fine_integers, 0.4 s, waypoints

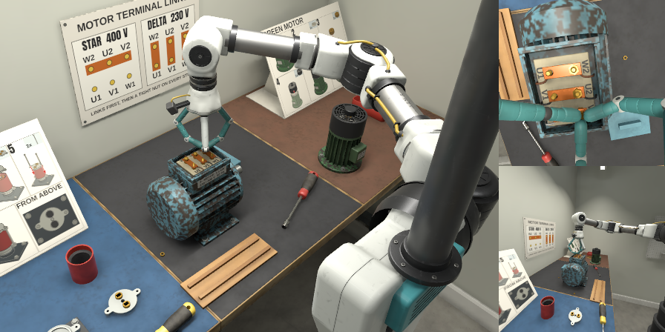R 603 -130 186, 0 0 -100, 81 -59 0, 4, tips 0 -8 165, 7 6 166, -8 3 167. Base. Camera -134 443 947, 54 -54 -65, -67 -74 5
60254,-12985,18603,27951,14265,-9,398,0,-779,16549,671,562,16646,-800,320,16704,0,0,0

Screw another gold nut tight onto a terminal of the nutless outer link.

60234,-13011,18576,31325,-2193,63,0,0,-221,16281,-5,19,16194,200,20,16204,4,4,0
